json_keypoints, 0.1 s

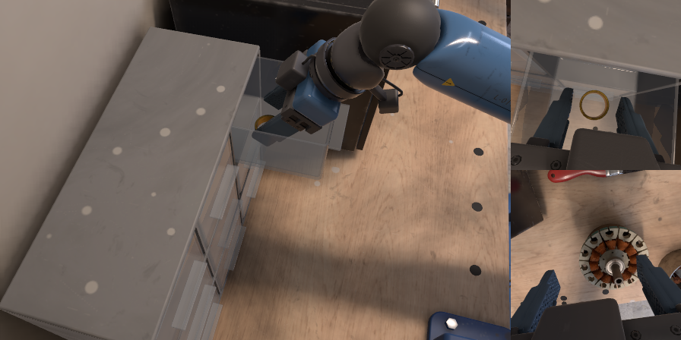R 647 -422 164, 0 0 -100, 0 -100 0, 94. L 843 250 240, 57 0 -82, 0 -100 0, 54. Camera 755 611 737, 15 -48 -87, -97 -26 -3
{"right": {"points": [646.9, -422.4, 284.0, 646.7, -365.4, 164.0, 646.7, -479.4, 164.0]}, "left": {"points": [774.6, 250.4, 338.5, 843.5, 213.4, 240.3, 843.5, 287.3, 240.2]}}

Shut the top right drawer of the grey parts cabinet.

{"right": {"points": [646.4, -422.4, 284.3, 646.3, -365.5, 164.3, 646.4, -479.5, 164.4]}, "left": {"points": [758.0, 249.9, 378.8, 826.8, 212.9, 280.4, 826.7, 286.8, 280.4]}}
